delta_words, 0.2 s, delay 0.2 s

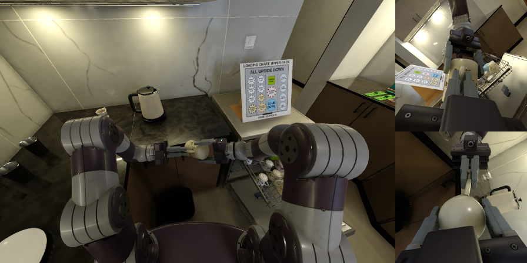R 10 465 366, -90 35 25, -22 -87 45, 73. L -57 451 357, 100 -2 6, 5 82 -57, 9. Base. Head 0 43. Camera 1466, 0 68 73, 100 0 0

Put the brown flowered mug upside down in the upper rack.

R right 0 tipaway 0 close 10 L down 1 tipaway 0 open 25 B500500500
